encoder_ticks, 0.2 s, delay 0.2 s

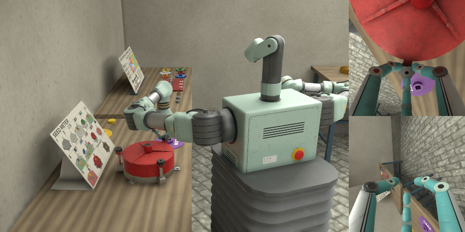R joints 80 66 -79 130 65 -100 -39, 557 -354 235, 79 -21 -58, -35 61 -71, 38, tips 0 -27 147, 23 14 146, -23 13 146. L joints 79 32 -75 77 120 -120 -16, 586 215 116, -1 0 -100, 18 98 0, 24, tips 0 20 145, 18 -9 145, -18 -11 145. Torso joints 376. Base. Camera -939 618 844, 89 -27 -37, -30 -95 -3
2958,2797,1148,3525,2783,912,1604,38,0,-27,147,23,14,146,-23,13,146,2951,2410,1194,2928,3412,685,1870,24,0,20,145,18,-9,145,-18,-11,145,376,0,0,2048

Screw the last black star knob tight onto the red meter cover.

2958,2798,1148,3525,2782,913,1603,37,0,-27,146,23,14,146,-23,13,146,2886,2384,1327,2923,3404,554,1217,10,0,-5,131,-12,7,124,13,8,122,376,0,0,2048
